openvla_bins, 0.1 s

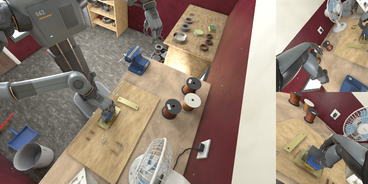R -165 85 703, -5 51 86, 89 40 -19, 20, tips 17 27 123, 25 64 124, 6 64 124, -13 42 56. L 67 -291 704, -5 50 86, -52 -75 41, 35, tips 17 -11 112, 27 -82 114, 6 -44 75, -13 -40 67. Camera 790, 5 -51 -86

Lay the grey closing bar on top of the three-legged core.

127 132 132 128 128 128 14 128 128 128 128 128 128 128 128 128 128 128 128 128 128 128 128 128 128 94 128 128 128 128 128 128 128 128 128 128 128 128
